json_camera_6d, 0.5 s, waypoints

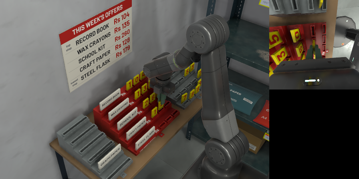R 125 54 1469, 1 75 66, 76 43 -49, 7. Base. Camera 1129, 0 -75 -67
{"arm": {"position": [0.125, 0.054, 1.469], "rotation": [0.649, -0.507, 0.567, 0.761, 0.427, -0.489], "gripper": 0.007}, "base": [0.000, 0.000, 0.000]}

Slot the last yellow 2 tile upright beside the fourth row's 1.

{"arm": {"position": [0.125, 0.067, 1.480], "rotation": [0.649, -0.508, 0.566, 0.760, 0.427, -0.489], "gripper": 0.000}, "base": [0.001, 0.000, 0.000]}
